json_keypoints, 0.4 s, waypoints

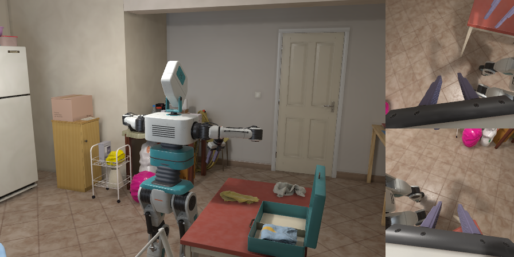R 341 -153 150, 19 38 -91, 89 -45 0, 50. L 412 142 190, 19 -32 -93, -86 -52 0, 50. Base. Camera -1865 -1101 895, 88 44 -21, 45 -90 0
{"right": {"points": [318.2, -197.7, 259.1, 309.6, -136.7, 150.3, 372.4, -168.6, 150.3]}, "left": {"points": [388.7, 180.9, 301.3, 381.5, 124.1, 190.2, 441.8, 160.3, 190.0]}, "base": [0.0, 0.0, 0.000]}

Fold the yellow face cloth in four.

{"right": {"points": [317.1, -197.7, 259.5, 308.9, -136.7, 150.7, 371.6, -168.6, 150.8]}, "left": {"points": [387.5, 180.9, 301.8, 380.7, 124.1, 190.6, 440.9, 160.4, 190.6]}, "base": [1.8, 0.0, -0.040]}
